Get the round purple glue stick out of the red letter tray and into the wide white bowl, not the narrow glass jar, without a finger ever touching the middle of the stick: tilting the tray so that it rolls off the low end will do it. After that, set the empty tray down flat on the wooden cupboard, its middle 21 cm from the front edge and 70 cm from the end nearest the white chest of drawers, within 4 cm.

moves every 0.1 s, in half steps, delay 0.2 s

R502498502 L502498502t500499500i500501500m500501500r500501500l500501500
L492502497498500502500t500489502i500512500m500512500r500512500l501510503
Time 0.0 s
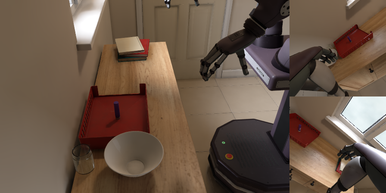C535 R542585558500600500400500496114t515476637i521609641m504609641r487610636l472611618e646515612 L561606431500600500600500503114t515524637i521391641m504391641r487390636l472389618e665517463

L479510489495498503500t500491503i500507501m500505500r500507500l501504502
L453524477491498509500t500476506i500514501m500509500r500508500l500506501
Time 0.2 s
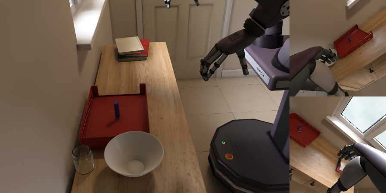C535 R542585558500600500400500496114t515476637i521609641m504609641r487610636l472611618e646515612 L561606431500600500600500504114t515523638i521392641m504392640r487391636l472390619e665517463

L426538469488496514500t500495501i500501500m500501500
L405550470485498518500t500482501i500508500m500506500
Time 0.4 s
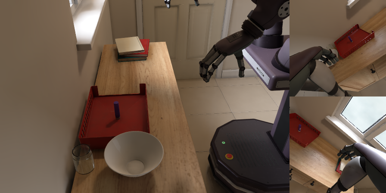C535 R542585558500600500400500496114t515476637i521609641m504609641r487610636l472611618e645515612 L558607429499600498600501504101t515515640i521399641m504398641r487399636l473395621e664517463

L397554475483502522500t500509497i500498499m500502500
L392556490484508524500t500497501i500506500m500505500
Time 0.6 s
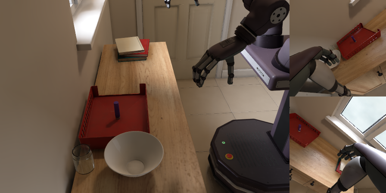C535 R542585558500600500400500496114t515476637i521609641m504609641r487610636l472611618e645515612 L551611426495600494600506505088t515506642i521404641m504401641r488401636l472399621e658518461

L392558504486512524500t500512498i500497499m500499500
L396558521490516525500
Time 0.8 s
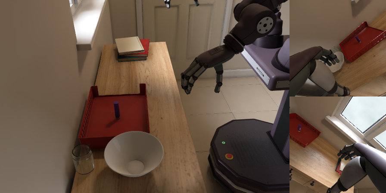C535 R542585558500600500400500496114t515476637i521609641m504609641r487610636l472611618e646515612 L541616423489599489599512504086t515506641i521405641m504403641r488402636l472399621e650519459

L400558536492520525500
L408560551496524526500i500498500
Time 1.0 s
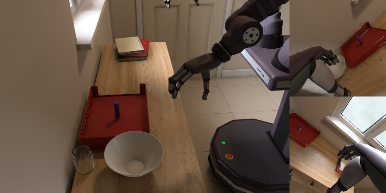C535 R542585558500600500400500496114t515476637i521609641m504609641r487610636l472611618e646515612 L530621424481597486598519499089t515509641i521405641m504404641r488402636l472399621e641522457

R504498501 L415562566500528524500
L428562578503532521500
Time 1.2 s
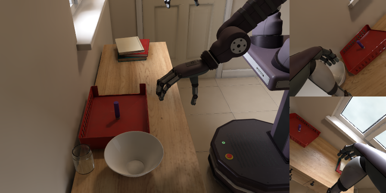C535 R542585558500600500400500496114t515476637i521609641m504609641r487610636l472611618e646515612 L521627427473595486596526492095t515513640i521403640m504402641r488402636l472399621e632525457

L440562590506534517500e434552478
L453560596510534514500e440552479
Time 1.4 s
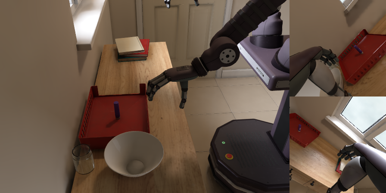C535 R542585558500600500400500496114t515476637i521609641m504609641r487610636l472611618e646515612 L512633433466593489593533484096t515513640i521402641m504402641r488402636l472399621e625529455

L465560598512534512500
L480550584511530510500
